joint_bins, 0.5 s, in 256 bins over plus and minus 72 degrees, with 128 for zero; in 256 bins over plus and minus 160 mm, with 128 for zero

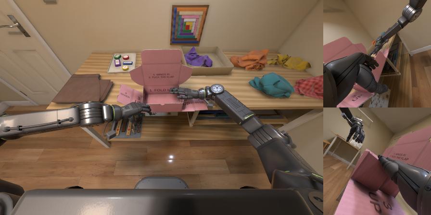R joints 45 37 -49 72 131 -63 -78, 541 -102 818, -3 64 -77, 18 76 63, 25, tips 47 87 62, 22 120 82, 3 129 86, -15 122 82, -33 103 72. L joints 79 69 -98 140 46 -25 37, 387 81 883, 15 -36 -92, -54 75 -38, 56, tips 13 -6 105, 18 -74 106, 3 -74 105, -10 -75 103, -23 -75 92. Torso joints 630. Base. Head 0 52. Camera 126 1 1293, 62 0 -79, 0 -100 0

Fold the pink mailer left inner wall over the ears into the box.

130 125 128 124 126 127 124 78 125 130 128 128 128 128 128 128 128 128 128 128 127 129 126 144 146 131 106 223 95 21 177 128 128 128 128 128 128 128 128 128 128 128 128 128 128 128 128 128 128 128 128 128
